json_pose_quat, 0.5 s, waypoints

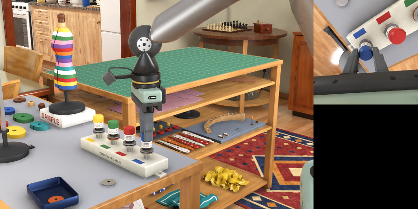R 514 138 95, 0 0 -100, 54 -84 0, 28. Base. Camera 207 1084 465, 27 -92 -29, -96 -28 0
{"arm": {"position": [0.514, 0.138, 0.095], "rotation": [0.000, 0.960, 0.282, 0.000], "gripper": 0.028}, "base": [0.000, 0.000, 0.000]}

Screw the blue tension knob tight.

{"arm": {"position": [0.514, 0.138, 0.096], "gripper": 0.043}}
